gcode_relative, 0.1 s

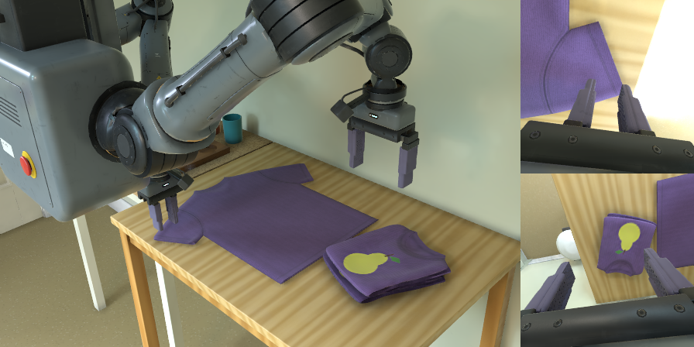R 371 -410 301, 1 1 -100, 1 100 1, 94. L 220 85 47, 0 0 -100, -100 0 0, 32. Base. Camera -356 -935 777, 57 67 -47, 74 -67 -5

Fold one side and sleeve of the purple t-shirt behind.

T1 G91 G1 X-3.2 Y-5.0 Z-3.1 A0.7 B-0.3 C-0.5 S94.0
